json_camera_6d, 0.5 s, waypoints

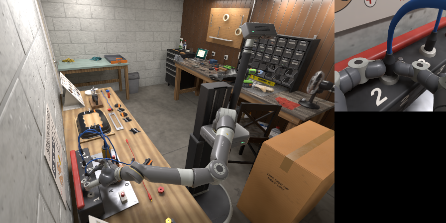R -409 328 879, -96 15 23, 14 -45 88, 9, tips 0 -18 157, 30 94 176, 0 14 161, -30 94 176. Base. Camera 867, 5 -87 -49
{"arm": {"position": [-0.409, 0.328, 0.879], "rotation": [-0.234, -0.879, -0.415, 0.139, -0.453, 0.881], "gripper": 0.009, "thumb": [0.000, -0.018, 0.157], "index": [0.030, 0.094, 0.176], "middle": [0.000, 0.014, 0.161], "ring": [-0.030, 0.094, 0.176]}, "base": [0.000, 0.000, 0.000]}

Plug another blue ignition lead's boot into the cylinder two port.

{"arm": {"position": [-0.412, 0.344, 0.888], "rotation": [-0.240, -0.878, -0.414, 0.140, -0.453, 0.880], "gripper": 0.000, "thumb": [0.000, -0.001, 0.147], "index": [0.030, 0.095, 0.176], "middle": [0.000, -0.015, 0.140], "ring": [-0.030, 0.094, 0.177]}, "base": [0.000, 0.000, 0.000]}
